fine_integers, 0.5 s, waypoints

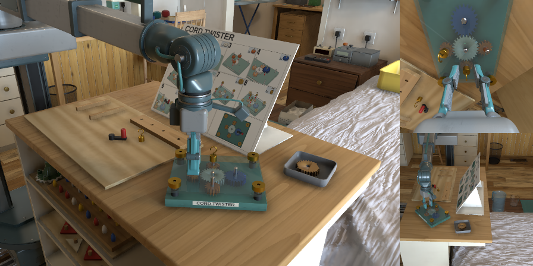R 924 44 61, 0 0 -100, 65 -76 0, 32. Base. Camera 1342 -390 430, -61 66 -44, 73 69 2
92398,4438,6094,-29462,-10887,22,3187,0,0,0

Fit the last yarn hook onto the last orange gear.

89818,4960,9937,-29463,-10888,22,3187,2,-19,0
